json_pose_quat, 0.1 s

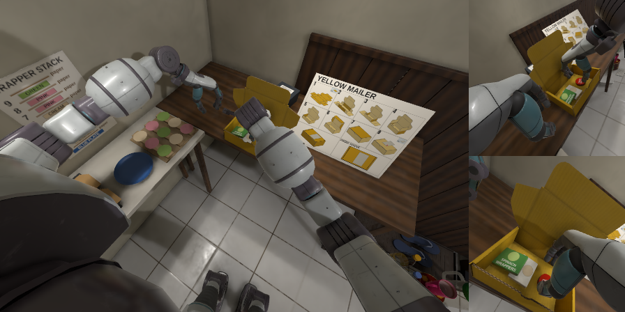R 659 111 877, 1 -1 -100, 98 -21 2, 50, tips 21 22 153, 30 92 154, 6 93 154. L 660 331 954, -12 -13 -98, -74 67 0, 38, tips 22 -29 153, 30 -87 154, 6 -87 154. Base. Camera 113 23 1521, 51 18 -84, 34 -94 0
{"right": {"position": [0.659, 0.111, 0.877], "rotation": [0.009, 0.779, 0.627, 0.002], "gripper": 0.050, "thumb": [0.021, 0.022, 0.153], "index": [0.030, 0.092, 0.154], "middle": [0.006, 0.093, 0.154]}, "left": {"position": [0.660, 0.331, 0.954], "rotation": [0.080, 0.403, -0.911, 0.037], "gripper": 0.038, "thumb": [0.022, -0.029, 0.153], "index": [0.030, -0.087, 0.154], "middle": [0.006, -0.087, 0.154]}, "base": [0.000, 0.000, 0.000]}

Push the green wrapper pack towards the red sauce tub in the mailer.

{"right": {"position": [0.661, 0.117, 0.877], "gripper": 0.045, "thumb": [0.021, 0.026, 0.153], "index": [0.030, 0.089, 0.154], "middle": [0.006, 0.089, 0.154]}, "left": {"middle": [0.006, -0.086, 0.154]}}
